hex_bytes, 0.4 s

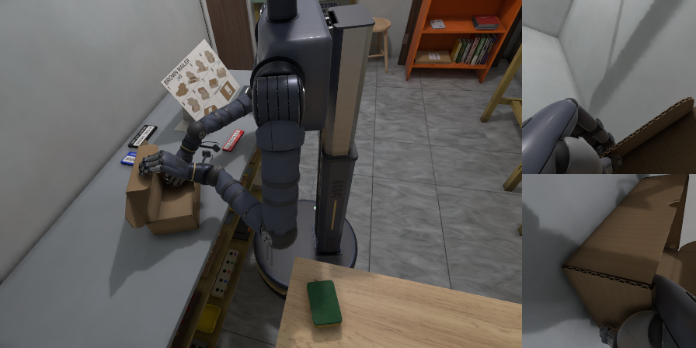R -440 800 749, -70 70 12, 1 17 -98, 5, tips 13 45 122, 21 65 124, 4 65 124, -13 64 121, -27 67 109. L -439 598 615, -98 17 -11, 18 98 0, 0, tips 15 -40 123, 19 -52 125, 3 -53 124, -13 -51 121, -27 -58 109. Base. Camera 1583, -9 73 68, 99 12 0

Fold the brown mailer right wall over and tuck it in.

800800800800800800FF28008008008008008008008008008008008008008008007FC7DC7EE82A7FE816FFF7FB80280E8008008008008008008008008007FF80D800800800800
